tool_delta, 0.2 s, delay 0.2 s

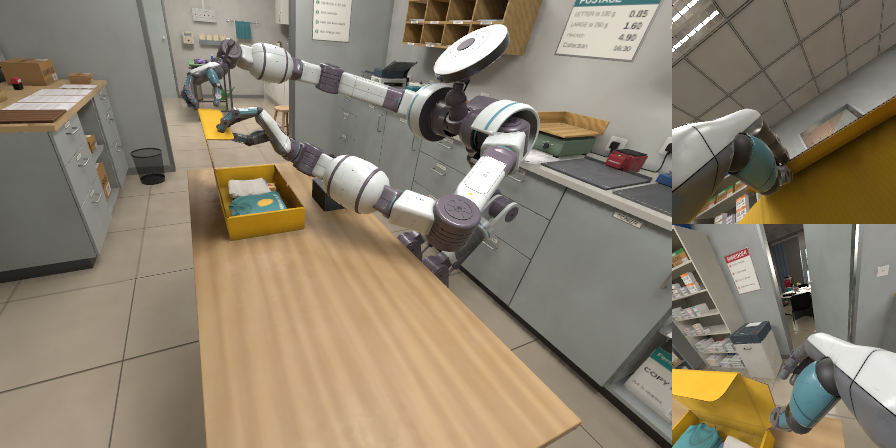R -447 239 1179, 27 71 -65, -92 -1 -40, 49, tips 21 23 153, 30 93 154, 6 93 154. L -275 238 838, -91 10 -40, 9 99 4, 0, tips 21 -48 153, 29 -65 155, 6 -66 154. Base. Camera 525, 4 52 86, 100 -7 0

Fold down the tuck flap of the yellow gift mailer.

R500502501500500500499t500500500i500500500 L500513506501500500501t504466484i500526488m501513493 B500500500
